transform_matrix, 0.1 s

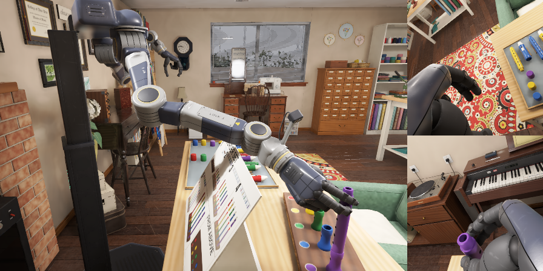R 325 -883 212, 67 -52 -52, -62 -78 -1, 20, tips 15 26 125, 25 60 126, 5 62 125, -10 43 56, -22 42 51. L 444 247 428, 0 0 -100, -94 34 0, 50, tips 15 -14 124, 24 -80 126, 6 -79 125, -10 -40 66, -21 -39 60. Base. Camera -167 -1124 496, 49 82 -29, 86 -51 -1
right matrix: 0.399 -0.621 0.675 0.325 -0.332 -0.784 -0.524 -0.883 0.854 -0.015 -0.519 0.212; gripper: 0.020; thumb: 0.015 0.026 0.125; index: 0.025 0.060 0.126; middle: 0.005 0.062 0.125; ring: -0.010 0.043 0.056; little: -0.022 0.042 0.051
left matrix: -0.340 -0.940 0.002 0.444 -0.940 0.340 0.002 0.247 -0.002 -0.001 -1.000 0.428; gripper: 0.050; thumb: 0.015 -0.014 0.124; index: 0.024 -0.080 0.126; middle: 0.006 -0.079 0.125; ring: -0.010 -0.040 0.066; little: -0.021 -0.039 0.060
base: 0.000 0.000 0.000

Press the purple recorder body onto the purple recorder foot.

right matrix: 0.398 -0.622 0.675 0.322 -0.332 -0.783 -0.526 -0.882 0.855 -0.014 -0.518 0.214; gripper: 0.028; thumb: 0.015 0.022 0.125; index: 0.025 0.066 0.126; middle: 0.005 0.067 0.125
left matrix: -0.340 -0.940 0.003 0.444 -0.940 0.340 0.001 0.247 -0.002 -0.002 -1.000 0.428; thumb: 0.015 -0.015 0.124
